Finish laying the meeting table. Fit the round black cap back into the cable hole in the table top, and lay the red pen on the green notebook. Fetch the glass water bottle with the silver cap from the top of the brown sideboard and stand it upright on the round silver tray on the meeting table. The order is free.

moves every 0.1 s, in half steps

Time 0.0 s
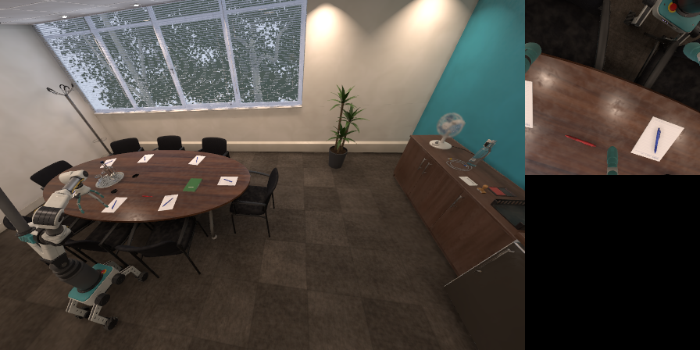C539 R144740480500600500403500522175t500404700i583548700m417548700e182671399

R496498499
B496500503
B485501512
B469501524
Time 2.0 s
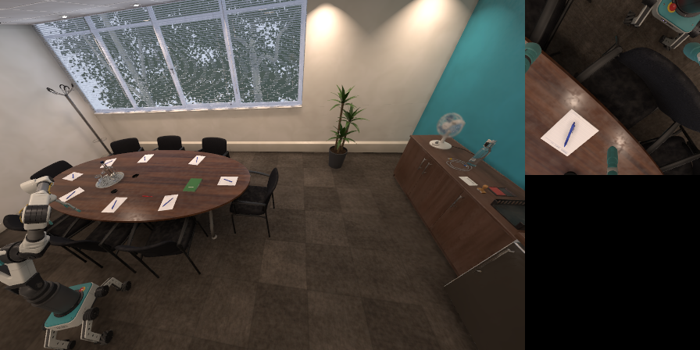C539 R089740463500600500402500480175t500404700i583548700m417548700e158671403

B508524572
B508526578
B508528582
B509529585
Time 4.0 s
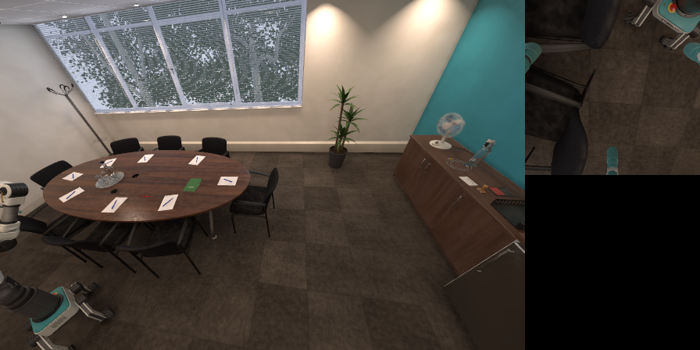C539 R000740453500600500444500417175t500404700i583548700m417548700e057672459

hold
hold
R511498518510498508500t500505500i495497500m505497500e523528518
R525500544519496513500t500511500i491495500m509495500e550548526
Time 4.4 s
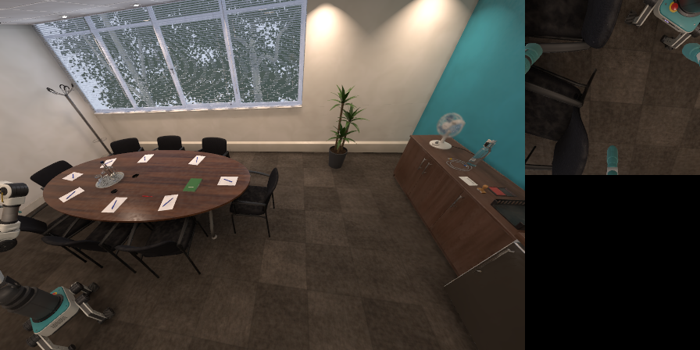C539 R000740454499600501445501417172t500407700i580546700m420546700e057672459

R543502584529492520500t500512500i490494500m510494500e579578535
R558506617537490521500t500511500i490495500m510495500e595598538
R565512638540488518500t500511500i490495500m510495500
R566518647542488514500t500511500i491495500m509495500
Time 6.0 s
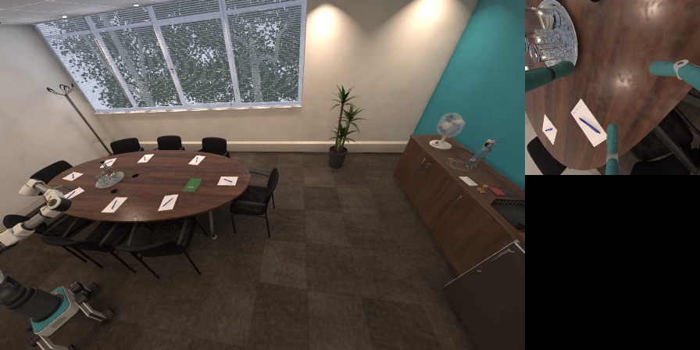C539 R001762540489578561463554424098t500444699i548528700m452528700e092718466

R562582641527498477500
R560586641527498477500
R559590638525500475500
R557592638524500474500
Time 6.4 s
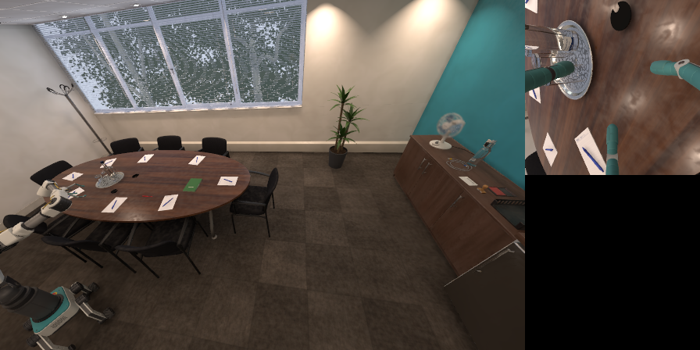C539 R011774563497571571470567432100t500443699i549528700m451528700e091719467

R556594635522500474500
R554598632520500473500
R555602631518502472500
R552602626518502472500
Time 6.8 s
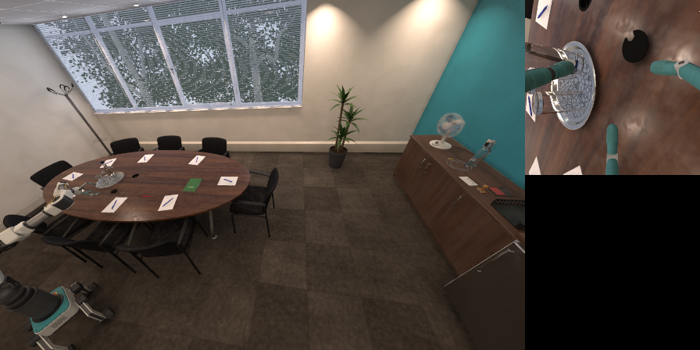C539 R020790586507562578482578440100t500443699i549528700m451528700e085723474

R545590610515504474500
R538574587512502479500
R526546555509502486500
hold
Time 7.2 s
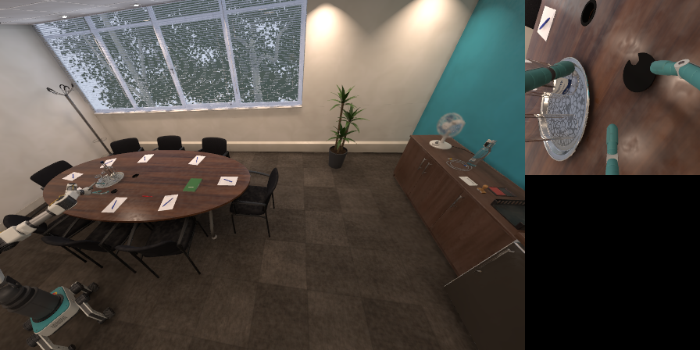C539 R026801600514557581490582444100t500443699i549528700m451528700e079731482

hold
hold
hold
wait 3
R499492496
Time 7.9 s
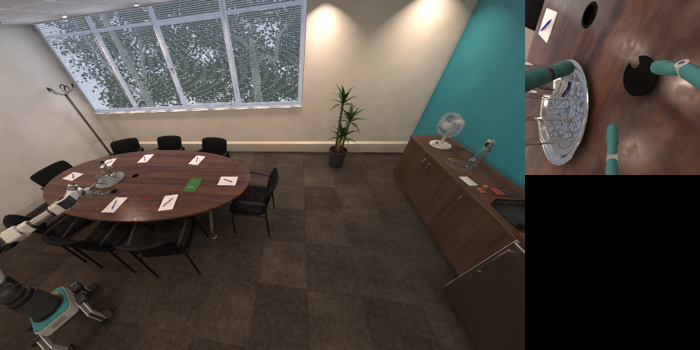C539 R026802601515556582490583445100t500443699i549528700m451528700e078731482

hold
hold
hold
hold
R511512518
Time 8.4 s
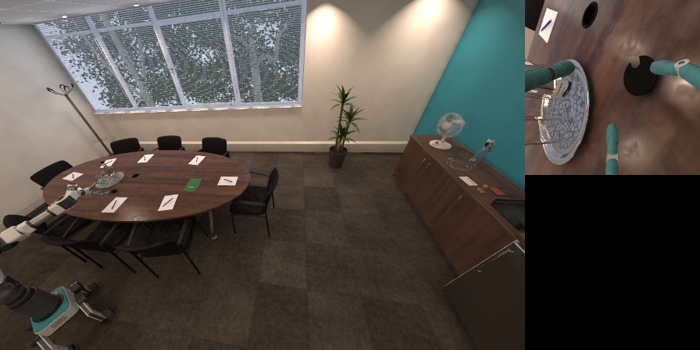C539 R026801601515556582490583445100t500443699i549528700m451528700e078731482

R522528541
R529542558
R529546563
R526542555500500500500
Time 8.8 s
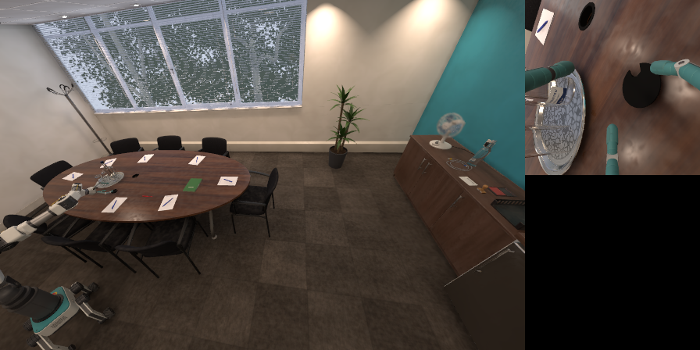C539 R030807608515556582490583445100t500443699i549528700m451528700e076735485

R521538543
R514536528
R508534513
R505522504
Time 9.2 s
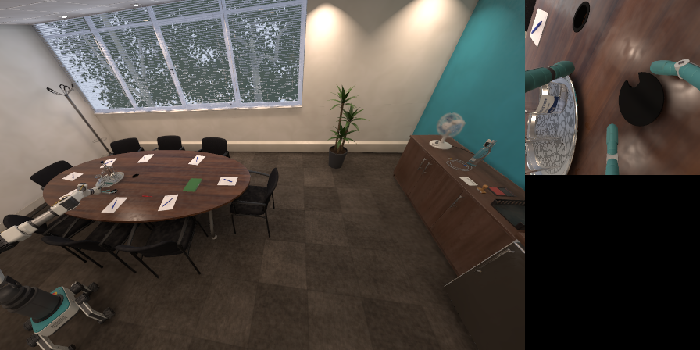C539 R032812613515556581490583445100t500443699i549528700m451528700e073739487

R503512499
hold
hold
hold
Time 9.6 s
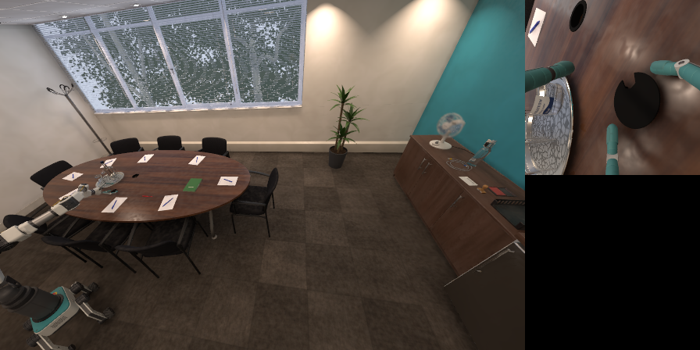C539 R033815614515556582490583445100t500443699i549528700m451528700e073739487

hold
R499498497
R499504497
R501506498
R501508496
R501508496
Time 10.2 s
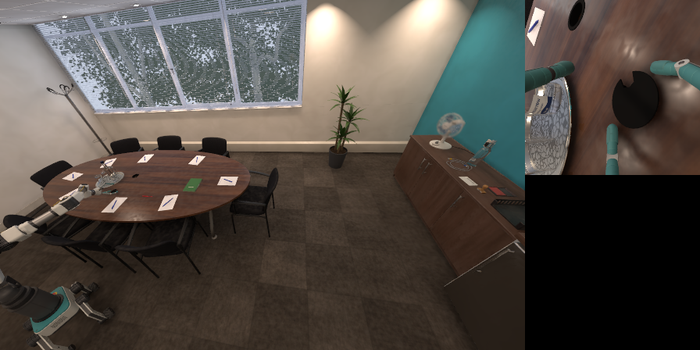C539 R032816614515556582490583445100t500443699i549528700m451528700e072740487

R501506496
R501506498
R501506498
R501508498
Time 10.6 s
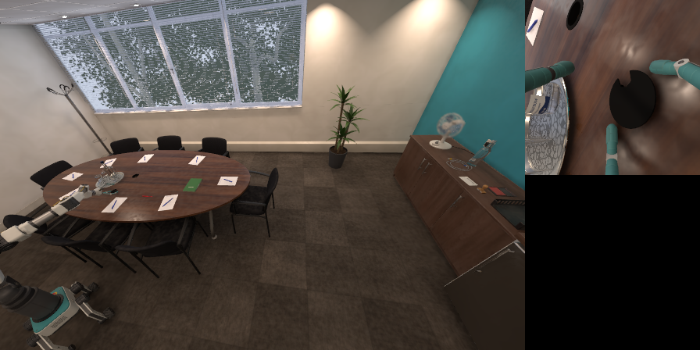C539 R033817614515556582490583445099t500443699i549527700m451527700e072740488

R501498498
R501496498i500503500m500503500
hold
Ri500504500
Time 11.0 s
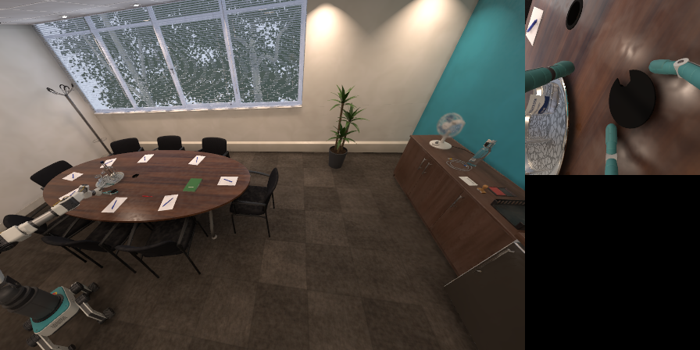C539 R032817614515556582490583445099t500443699i549527699m451527699e072740488

Rm500503500
Rm500503500
Rt500501500i499503500m501503500
Rt500506500i494498500m506498500
R503498497t500512500i490495500m510495500
Rt500506500
R501496496t500520497i475485496m525485496
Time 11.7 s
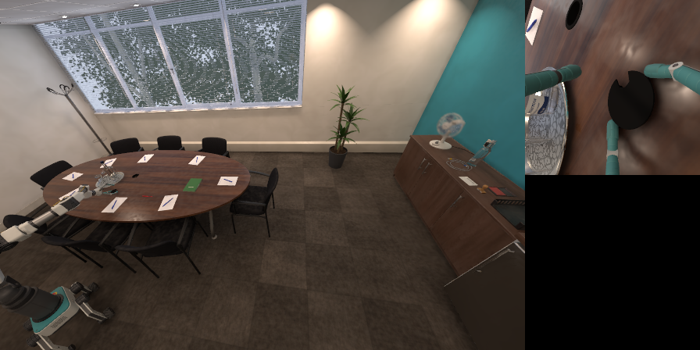C539 R033818614515556581490583445082t500453699i541524699m459524700e072740488

Rt500533493i458476488m542476488
Rt500536491i453474484m547474484
R499496497t500486503i508510502m492510502
Ri510519503m490518503
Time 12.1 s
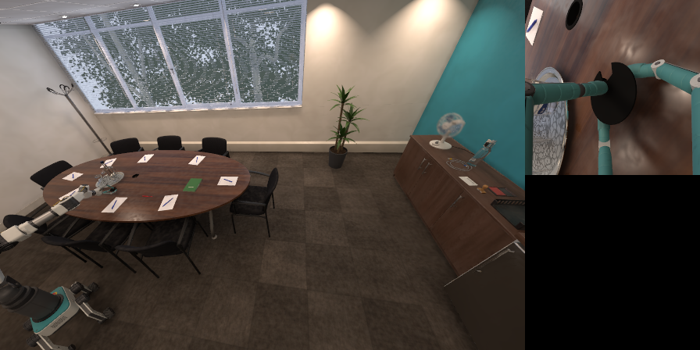C539 R033818614515556582490583445038t500487692i531505696m469505697e072740488

Ri511522503m489522503
Ri506508501m494508501
Ri500499500m501499500
Ri498497500
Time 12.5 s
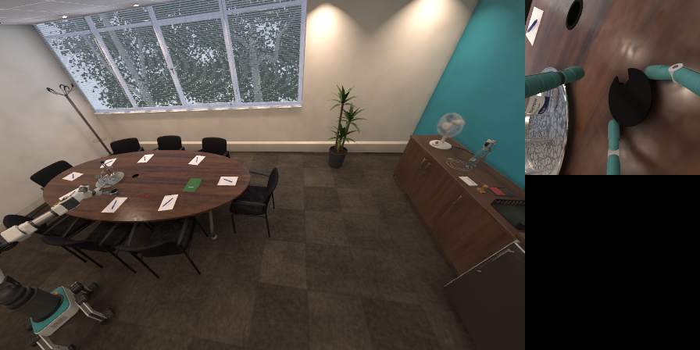C539 R033818614515556582490583445081t500456699i541526700m459526700e072740488

Rm502497499
Ri498498500
Rm501499500
R501488496
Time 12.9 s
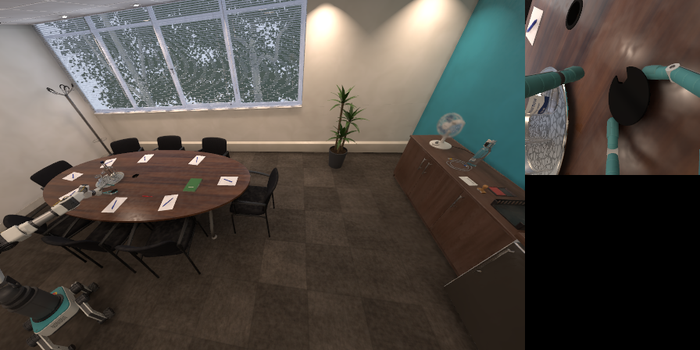C539 R033818614515556582490583445077t500456699i539523700m461523699e072740488

R501472496497502501500
R512452496496504501500
R537438496491504501500
R568436493489506502500
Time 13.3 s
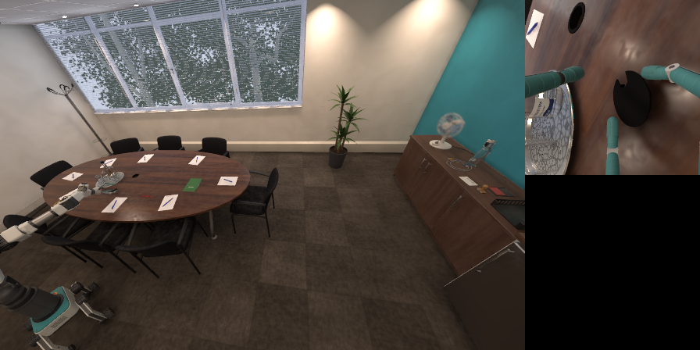C539 R033814614516557581489582444076t500456699i539523700m462523700e073738487

R596448492488506504500
R607462490489506502500
R598476491490504503500
R578482493493504502500
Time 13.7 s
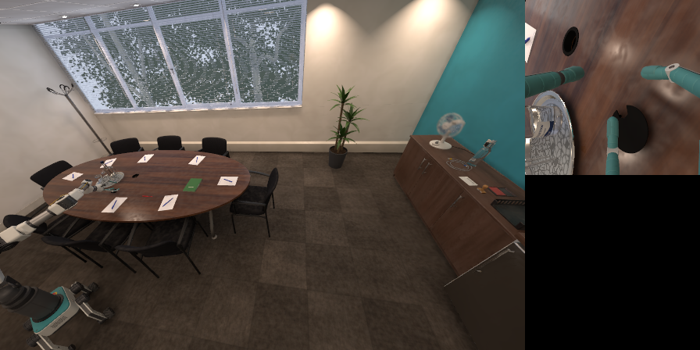C539 R048807613517563576486578439076t500456699i539523700m462523700e078731483

R549488493
R525492496
hold
hold
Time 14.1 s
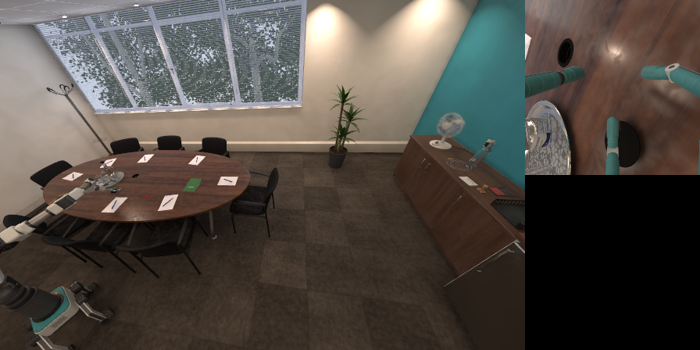C539 R054806612518564575485577438076t500456699i539523700m462523700e079729481

hold
hold
R473502499503498499500t500495500i504502500m496502500
R445510500507496498500t500490500i509505500m491505500
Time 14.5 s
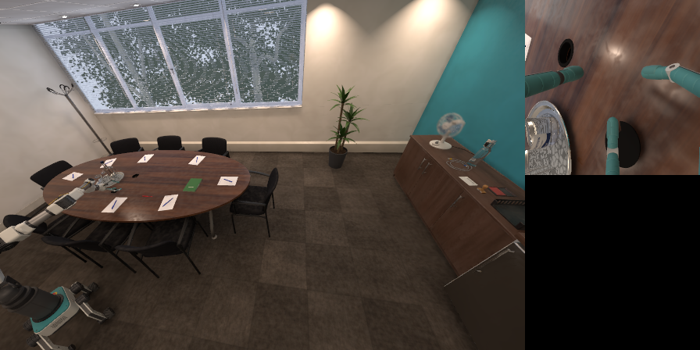C539 R053806612518564575485577438080t500453699i540523700m460523700e079729481

R420516500511494498500t500490500m491505500
R411520501513494498500
R411518501513494498500
R419520502511494498500
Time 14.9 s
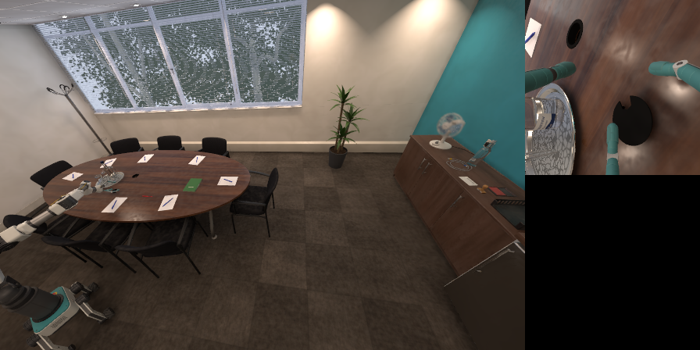C539 R040810613516559579488581442097t500445699i547527700m453528700e076733484

R436524502509494499500
R456530500
R477532499504498499500
R489530496
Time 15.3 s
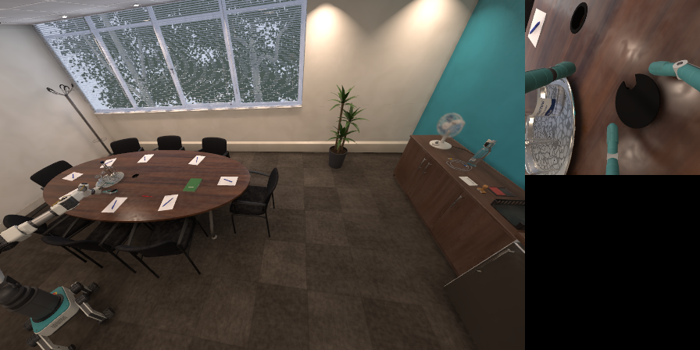C539 R034813614515557581490582444097t500445699i547527700m453528700e073738487

R495520496
hold
hold
hold
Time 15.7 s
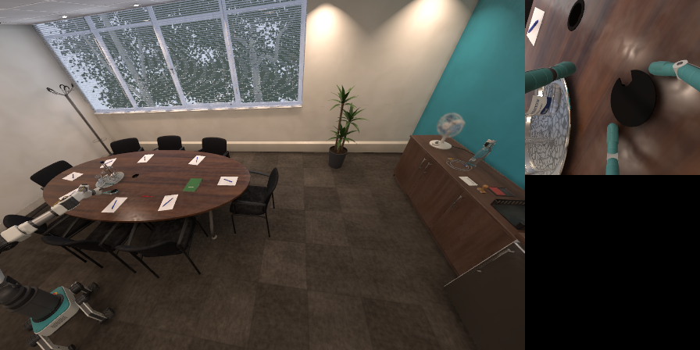C539 R033816614515556582490583445097t500445699i547527700m453528700e072739487

hold
R503496497t500503500i498499500m502499500
Rt500508500i493496500m507496500
R503498497t500504500i496497500m504497500
R501498498t500517498i479488497m521488497
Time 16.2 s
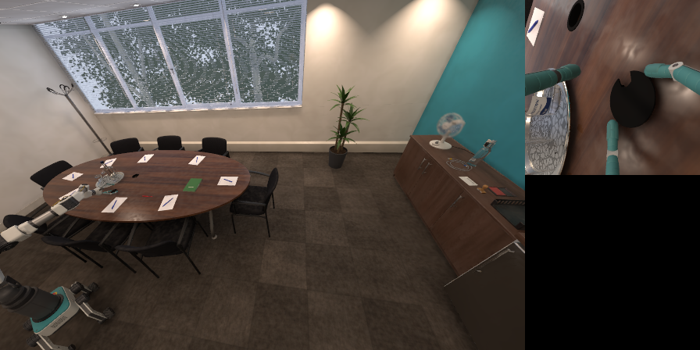C539 R033816614515556582490583445085t500451699i542524700m458525700e072739487

Rt500503500i498499500m502499500
Rt500506500i492496499m508496499
Rt500496501i502504501m499503501
Rm498503500
Ri502505501m498504501
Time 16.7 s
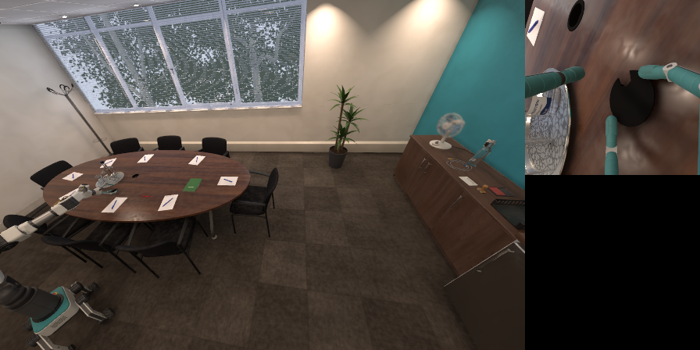C539 R033816614515556582490583445073t500456699i538520699m462521699e072739487

R501500498
Ri502505500m499503501
Ri502505500
Ri502506500m500502500
hold
Rt500497500i504508500m499503499
R501496498t500491500i510512500m493506499
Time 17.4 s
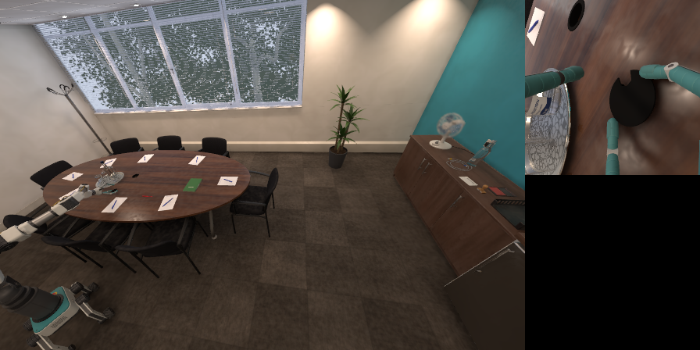C539 R033816614515556582490583445080t500454699i540523699m460525700e072740488

R501494498t500491500i512513500m491506499
R500488500i506503500m494502500
R501488498i501498500m499499500
Ri498496500
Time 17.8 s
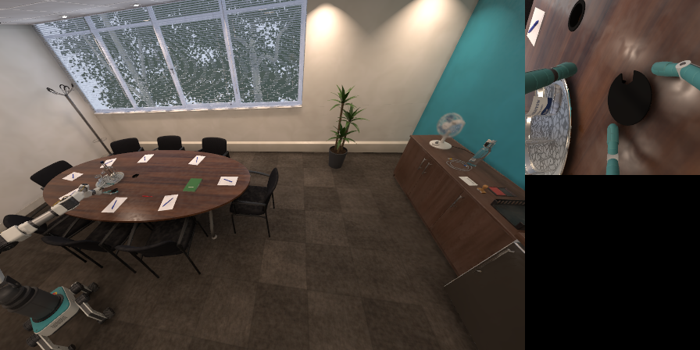C539 R033816614515556582490583445097t500447699i548530699m452528699e072740487

R501496498i498497500
R501500496
R501504496i499499500
hold
